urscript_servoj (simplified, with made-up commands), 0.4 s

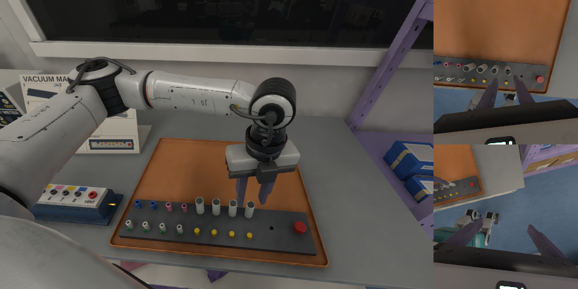R joints 4 134 27 108 -38 100 -148, 307 -316 405, 0 0 -100, 0 -100 0, 128. L joints 90 27 -87 109 -89 93 116, 398 73 132, -1 0 -100, 58 -82 0, 44. Torso joints 353. Base. Head 27 42. Camera 145 38 529, 66 34 -67, 45 -89 0
right: servoj([0.0783, 2.3314, 0.4680, 1.8825, -0.6672, 1.7373, -2.5875])
right: rq_move(0)
left: servoj([1.5702, 0.4782, -1.5258, 1.8952, -1.5508, 1.6158, 2.0306])
left: rq_move(167)
set_torso([0.353])
set_base([0.000, 0.000, 0.0000])
set_head([0.4696, 0.7334])

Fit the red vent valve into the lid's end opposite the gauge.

right: servoj([0.0780, 2.3319, 0.4687, 1.8803, -0.6657, 1.7385, -2.5881])
left: servoj([1.5625, 0.1593, -1.5468, 1.5716, -1.5794, 1.5901, 2.2740])
set_base([0.000, 0.000, -0.0003])
set_head([0.4720, 0.7333])
